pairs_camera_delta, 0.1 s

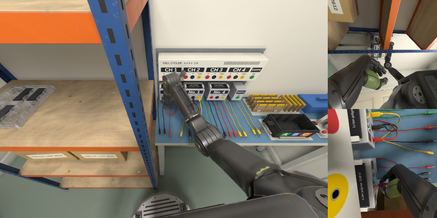R 2 -67 767, -50 -5 86, 55 75 36, 0, tips 6 42 121, 16 58 126, 6 45 63, -10 43 56, -22 42 51. L -217 416 382, 75 -48 -46, -7 64 -77, 10, tips 15 -34 125, 21 -59 126, 4 -59 126, -13 -60 122, -28 -62 109. Base. Head -9 49. Camera 609, 0 -66 -75

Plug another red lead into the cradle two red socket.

R: position x=-3 y=-7 z=+3 rotation rx=+0.9 ry=-0.1 rz=+0.1 thumb thumb_x=+12 thumb_y=+21 thumb_z=-9 index index_x=+5 index_y=-29 index_z=-14 middle middle_x=+0 middle_y=+0 middle_z=+0 ring ring_x=+0 ring_y=+0 ring_z=+0 little little_x=+0 little_y=+0 little_z=+0 | L: position x=+0 y=+0 z=+0 rotation rx=-0.1 ry=+0.0 rz=+0.0 grip=-1 thumb thumb_x=+0 thumb_y=+0 thumb_z=+0 middle middle_x=+0 middle_y=+0 middle_z=+0 ring ring_x=+0 ring_y=+0 ring_z=+0 little little_x=+0 little_y=+0 little_z=+0 | base forward=+0 left=+0 turn_left=+0.0
